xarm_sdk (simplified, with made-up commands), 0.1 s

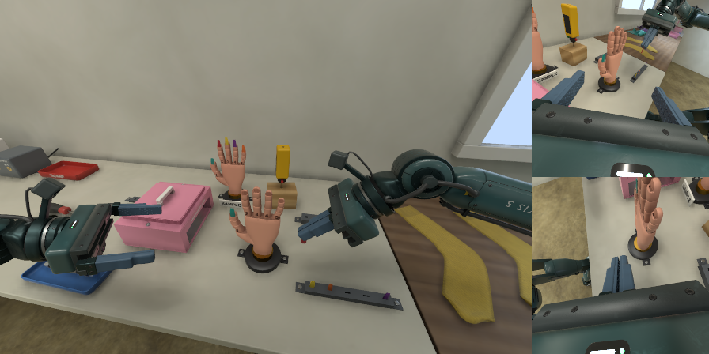R 388 -81 183, 12 69 -71, 98 -18 -1, 1. L 381 209 199, 31 -93 -22, -95 -31 0, 110. Base. Camera 119 -1 478, 85 -1 -53, -1 -100 0
right.set_servo_cartesian([387.7, -81.1, 182.9, -179.2, -44.8, 79.1])
right.set_gripper_position(8)
left.set_servo_cartesian([380.8, 208.6, 199.1, -179.4, -77.2, -72.4])
left.set_gripper_position(850)
base.move(0.0, 0.0, 0.0)

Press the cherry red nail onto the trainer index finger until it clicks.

right.set_servo_cartesian([398.1, -39.0, 215.0, -179.3, -45.0, 79.1])
right.set_gripper_position(1)
left.set_servo_cartesian([380.7, 208.6, 199.3, -179.4, -77.2, -72.4])
